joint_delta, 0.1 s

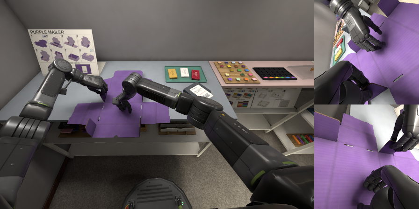R joints 70 -2 -73 62 61 -66 4, 516 131 801, -14 -12 -98, 54 82 -18, 35, tips 15 22 124, 21 72 125, 4 72 125, -12 73 122, -27 75 109. L joints 65 29 -34 46 82 -85 -95, 624 274 839, 24 -2 -97, 4 100 -1, 0, tips 15 -40 124, 19 -53 124, 5 -53 125, -12 -54 122, -28 -51 109. Torso joints 256. Base. Head -5 47. Camera 105 -7 1340, 63 -6 -77, -8 -100 1

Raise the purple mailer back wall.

R494493494479501500492517t500500500i501519501m499514505r500500500l500500500 L450538528589529493538500t505470485i501515493m500509496r500505498l500499500 B500500500
